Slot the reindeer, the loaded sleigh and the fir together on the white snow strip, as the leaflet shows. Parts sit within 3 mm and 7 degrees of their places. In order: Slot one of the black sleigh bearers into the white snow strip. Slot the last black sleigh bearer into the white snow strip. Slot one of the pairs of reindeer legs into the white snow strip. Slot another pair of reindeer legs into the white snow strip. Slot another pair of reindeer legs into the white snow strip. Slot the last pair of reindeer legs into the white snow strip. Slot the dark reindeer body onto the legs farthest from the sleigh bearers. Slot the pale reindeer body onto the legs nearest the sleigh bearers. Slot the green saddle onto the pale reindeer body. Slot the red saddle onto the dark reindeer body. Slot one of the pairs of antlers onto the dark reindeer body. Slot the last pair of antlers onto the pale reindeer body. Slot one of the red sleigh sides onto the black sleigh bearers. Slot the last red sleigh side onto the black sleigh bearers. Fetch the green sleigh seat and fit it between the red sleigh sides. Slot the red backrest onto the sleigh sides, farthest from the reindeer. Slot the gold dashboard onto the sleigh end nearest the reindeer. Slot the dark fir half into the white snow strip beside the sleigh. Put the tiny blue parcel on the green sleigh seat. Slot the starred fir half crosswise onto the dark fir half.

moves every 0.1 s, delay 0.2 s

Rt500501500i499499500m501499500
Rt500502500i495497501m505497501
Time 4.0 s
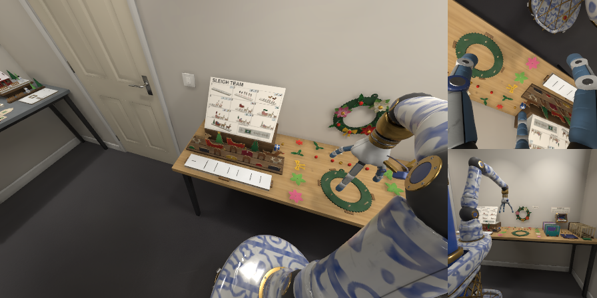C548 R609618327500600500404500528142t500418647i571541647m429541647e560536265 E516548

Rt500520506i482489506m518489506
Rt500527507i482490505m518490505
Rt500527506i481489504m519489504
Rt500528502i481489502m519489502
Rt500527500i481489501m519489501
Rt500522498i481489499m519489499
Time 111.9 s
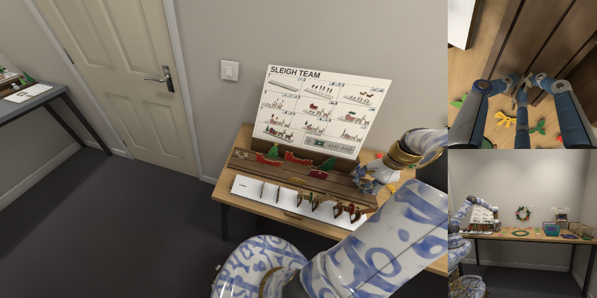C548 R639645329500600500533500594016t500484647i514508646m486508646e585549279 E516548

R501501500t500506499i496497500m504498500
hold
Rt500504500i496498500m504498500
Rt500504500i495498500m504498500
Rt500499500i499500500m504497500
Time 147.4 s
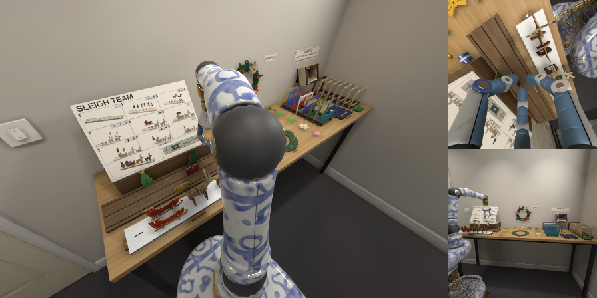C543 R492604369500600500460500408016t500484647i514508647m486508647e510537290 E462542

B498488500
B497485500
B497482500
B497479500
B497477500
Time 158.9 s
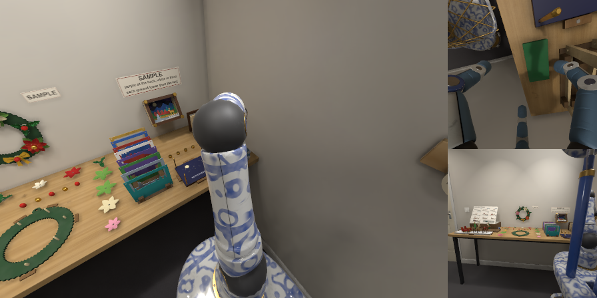C543 R515642380500600500519500598107t500438646i554531647m446531646e500543309 E462542

R500501498500530500500
R500501499500530500500
R499501499500529500500
R499501499500529500500
R499501499500529500500
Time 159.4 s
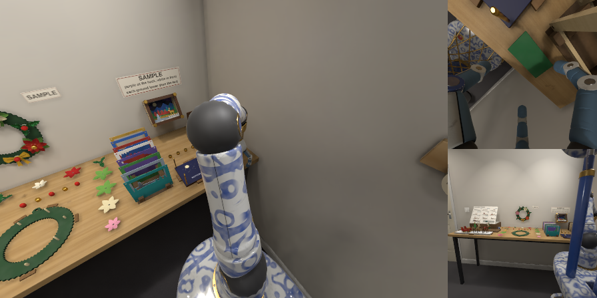C543 R515642379500600500568500574107t500438646i554531647m446531646e498544308 E462542

R499501499500530500500
R499502499500530500500e489503502
R500503499500529500500
R500504500500522500500
R500504500500514500500
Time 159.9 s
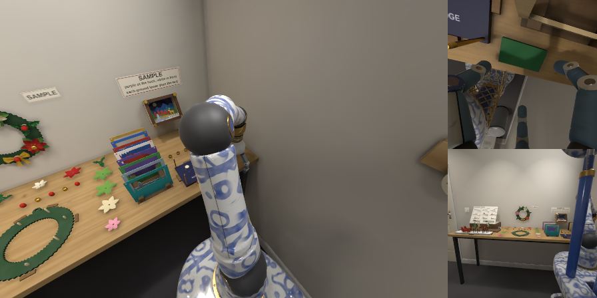C543 R514643379500600500596500528107t500438646i554531647m446531646e494545308 E462542

hold
R500501500500502500500
hold
hold
R498501497
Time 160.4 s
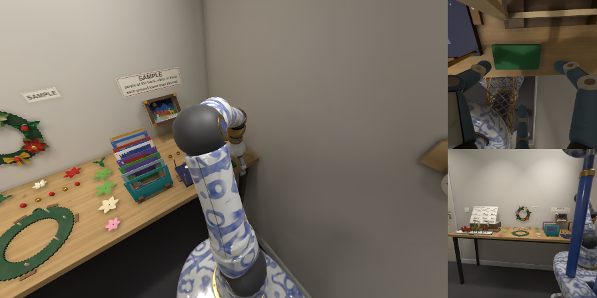C543 R514644379500600500600500505107t500438646i554531647m446531646e491546309 E462542

R495504495
R495510494500499500500
R496516495
R498515497
R500500500t500501500i499499500m502499500
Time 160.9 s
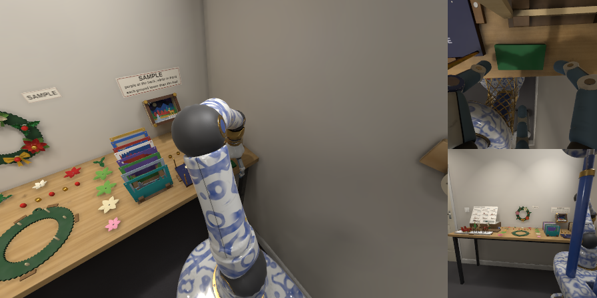C543 R513647377500600500600500505107t500438646i554531647m446531646e491546309 E462542

hold
hold
hold
hold
R500500500501500500500
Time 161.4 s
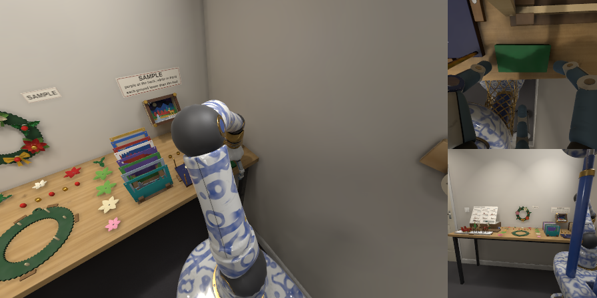C543 R512648377500600500600500506105t500439646i553530647m448530646e491546309 E462542

R500500500505500503500t500502500i497499500m503498500
R499502500509500506500t500506500i492496500m509495500
R498505501512500508500t500501500i498499500m503499500
R497508502512500508500i501501500m498502500
R498508502509500506500m495503500
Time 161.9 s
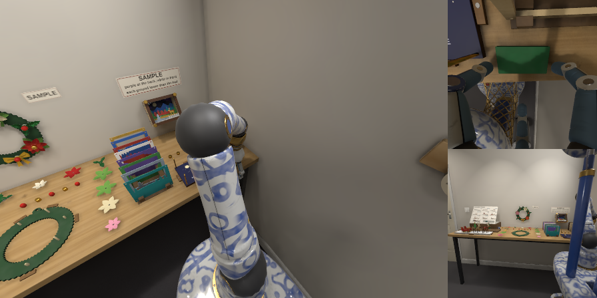C543 R512649377494599509600505506096t500443646i549528647m453527646e493544307 E462542

R499507502505500503500
R499505501i501500500
R500504501
R500502500500500501500
hold
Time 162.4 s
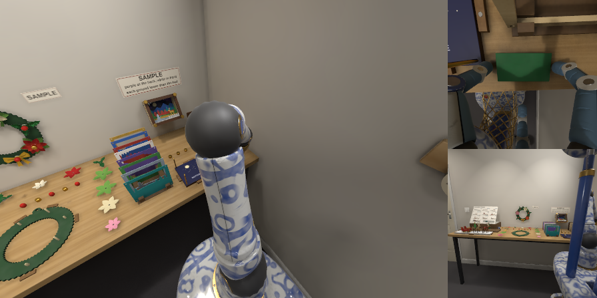C543 R511653379487597520599512507102t500441646i551530647m449530647e498542305 E462542

hold
Rt500504500i498499500m503498500
Rt500506500i496498500m505497500
R500501500500499500500
Ri496498500m505497500
Ri496497500
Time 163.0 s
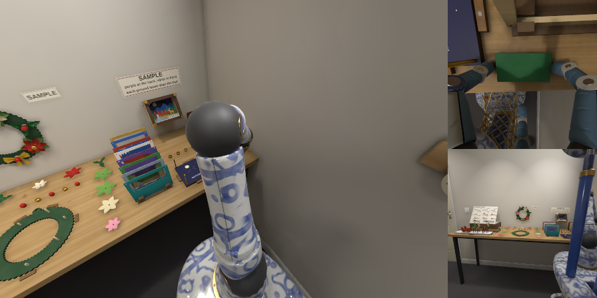C543 R511653379486597520599512507097t500444646i550529647m451528646e498542305 E462542

R499500500500500500500
Rt500502500
Rt500501500i498499500m502499500
Rt500505500i494496500m507496500
R500499500t500508500i489494499m511494499
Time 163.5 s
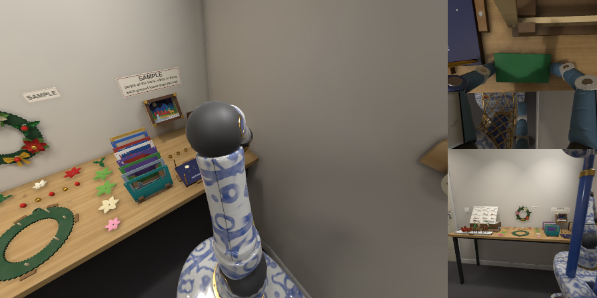C543 R511653379486597521599512508090t500446646i547527647m455526646e498542305 E462542

R500495500t500509500i488493499m511494499
R500488500t500510500i488491499m509495499
R501478500t500508500i494491500m503498500
R501468501t500506500i497491500m498501501
R500458500t500504500i498492500m495503501
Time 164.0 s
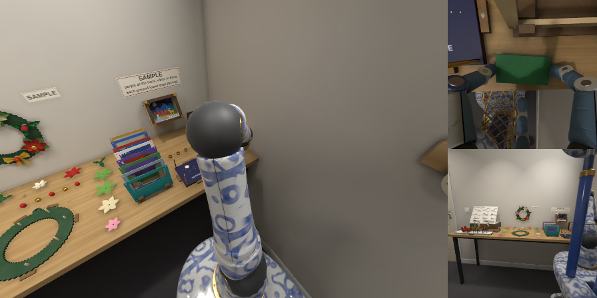C543 R511651379486597520599512508078t500448647i543529646m467519646e499542304 E462542

R498452498t500503500i498493500m495503501
R490448491i498495500m496502500
R481449483t500503500m497502500
R470457472i498496500m497501500
R462465465t500502500m498501500
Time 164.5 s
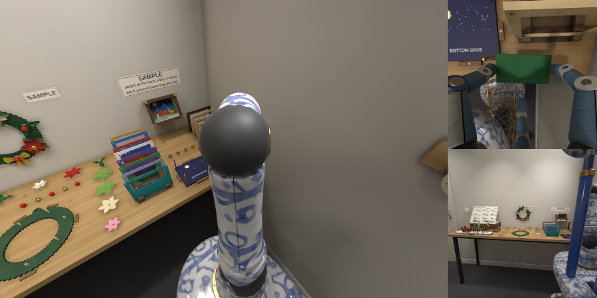C543 R509629377486597521599512508083t500448647i546528647m463521647e508537290 E462542

R457470461499499500500
R455473459i498497500m499501500
R454475458499499500500
R453477457t500503500i497496500m501500500
R452478457t500504500i496495500m502499500
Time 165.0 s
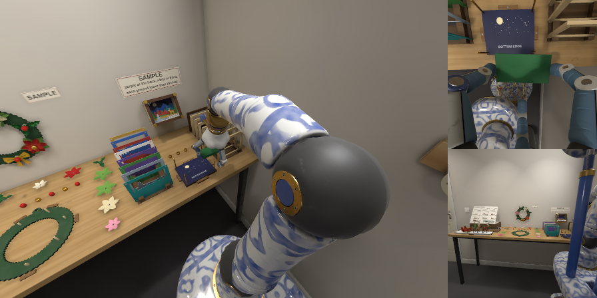C543 R490611360487597520599512508085t500447647i546528647m461523647e528537272 E462542

R453480458t500505500i495494500
R455482458499498501500
R459485461t500504500i496495500e499500502
R463489466t500503500i497496500m499500500e496499505
R467492471
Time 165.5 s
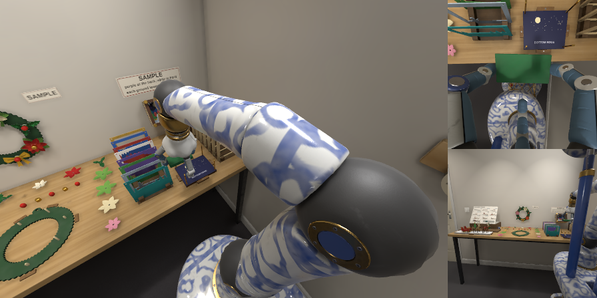C543 R467599338487597521599512509084t500448647i546528647m462522647e532538267 E462542

R473496476m498501500
R479498481t500502500i498497500
R487501488
R492504493i497496500
R496504497t500505500i495495500m502499500
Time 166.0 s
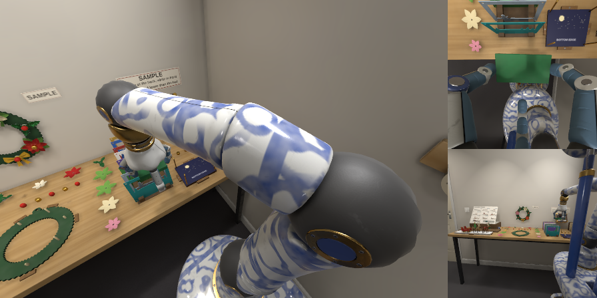C543 R451595324486597520599512510085t500448647i546528647m461523647e529537269 E462542

Rt500506499i494494499m503498499
Rm504498499
Rt500505500i495494500m502499500
Rt500503499i497495500m499501500
Rt500503500m498501501 B500502500
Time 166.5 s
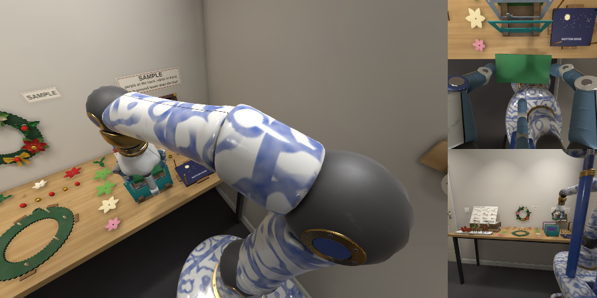C543 R449596322486597520599512510082t500448647i545528646m463521646e528537269 E462542

Rt500502500i497496500m497502500 B500504500
Ri498496500 B501507500
Ri498497500m498501500 B502510500
B502514500
B502517500
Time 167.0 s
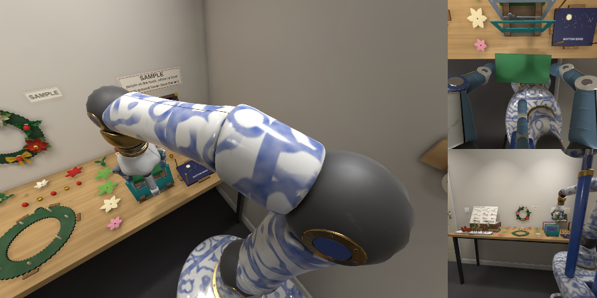C543 R449596322486597520599512510085t500447647i546528646m461523646e528537269 E462542

Rt500504500i497496500m501500500 B502520500
Rm501499500 B503523500
Ri497495500 B503526500
Ri497496500 B503529500
Rt500503500 B503532500
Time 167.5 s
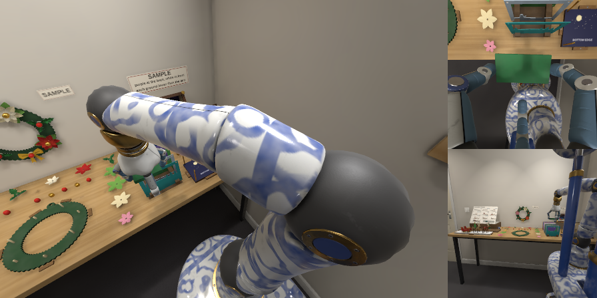C543 R449596322486597520599512510085t500448647i546528646m461523646e529537270 E462542

Rm499501500 B504534500
Ri498497500 B505537500
B505539500
Rt500502500 B505542500
Rt500503500i497496500 B505544500
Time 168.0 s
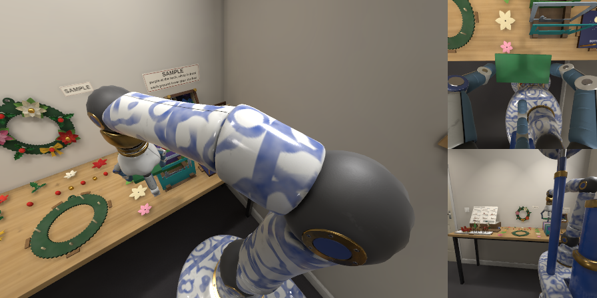C543 R449596322486597519599512510085t500447647i546528646m461523646e530537270 E462542

Rt500504500i496496500m501499500 B505546500
Ri495495500m502499500 B506549499
B506550499
Ri496495500 B506552500
Rt500503500i497496500m499500500 B506554500
